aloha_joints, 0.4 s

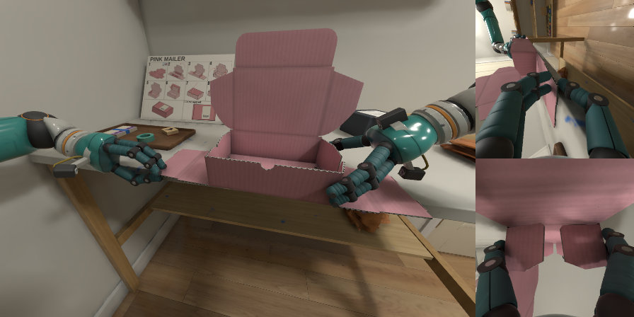R joints 62 64 -52 101 117 -47 -153, 479 -86 831, 1 81 -58, -100 2 0, 126, tips 0 -83 141, 12 78 144, -12 84 141. L joints 22 50 0 90 -63 77 91, 436 252 803, 11 -92 -37, 3 37 -93, 9, tips 0 13 145, 12 -13 147, -12 -13 147. Torso joints 426. Base. Head 12 28. Camera 191 19 988, 86 18 -47, 21 -98 0
[0.389, 0.880, -0.008, 1.573, -1.099, 1.350, 1.594, 0.07, 0.000, 0.013, 0.145, 0.012, -0.013, 0.147, -0.012, -0.013, 0.147, 1.074, 1.110, -0.911, 1.761, 2.045, -0.816, -2.675, 1.00, 0.000, -0.083, 0.141, 0.012, 0.078, 0.144, -0.012, 0.084, 0.141, 0.426, 0.000, 0.000, 0.000, 0.210, 0.487]

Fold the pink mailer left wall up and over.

[0.389, 0.880, -0.008, 1.573, -1.098, 1.351, 1.594, 0.00, 0.000, 0.007, 0.144, 0.012, -0.007, 0.146, -0.012, -0.007, 0.145, 1.075, 1.109, -0.911, 1.760, 2.045, -0.817, -2.675, 1.00, 0.000, -0.081, 0.141, 0.012, 0.077, 0.145, -0.012, 0.082, 0.141, 0.426, 0.000, 0.000, 0.000, 0.211, 0.486]
